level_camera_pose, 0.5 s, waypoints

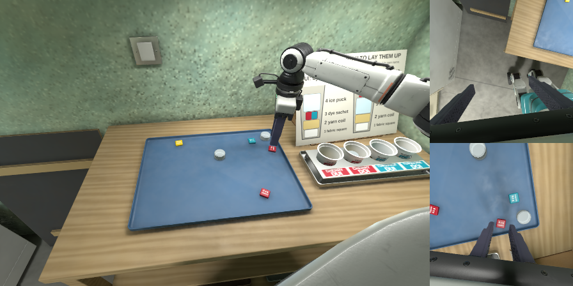R 200 430 488, 0 100 0, 26 0 97, 36. L -373 65 26, 0 100 0, 88 0 47, 128. Base. Head -28 43. Camera 491, 0 68 73, 100 0 0
R550608372500600500526500597036 L407516257500600500588500547128 B500500500 E500500

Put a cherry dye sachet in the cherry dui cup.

R551618372500600500527500596036
